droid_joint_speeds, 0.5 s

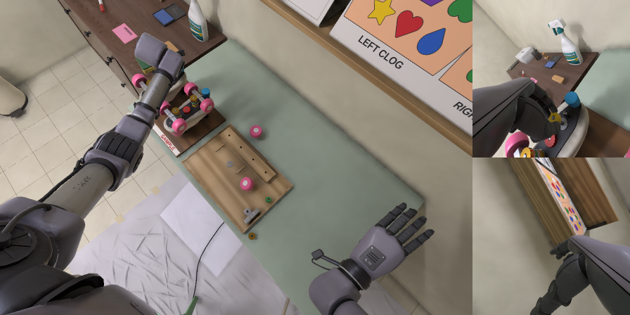R joints -26 0 136 123 21 -151, 444 -255 299, 75 -49 -44, 58 16 80, 96, tips 15 -12 123, 26 105 124, 5 106 125, -16 106 122, -40 102 103. L joints 32 26 58 -2 -64 44, 588 587 171, 1 -1 -100, -61 -79 0, 14, tips 15 -31 124, 22 -61 126, 5 -60 125, -12 -43 55, -28 -40 51. Torso joints 602. Base. Head 33 69. Camera 207 30 869, 30 20 -93, 54 -84 0

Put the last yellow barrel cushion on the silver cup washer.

[0.00, 0.00, 0.00, 0.00, 0.00, 0.00, 0.00, 0.000, 0.000, 0.000, 0.000, 0.000, 0.000, 0.000, 0.000, 0.000, 0.000, 0.000, 0.000, 0.000, 0.000, 0.000, 0.00, -0.02, -0.08, -0.02, 0.08, 0.01, 1.00, 0.000, 0.000, 0.000, 0.000, 0.000, 0.000, 0.000, 0.000, 0.000, 0.000, 0.000, 0.000, 0.000, 0.000, 0.000, 0.000, 0.000, 0.000, 0.000, 0.00, 0.00]
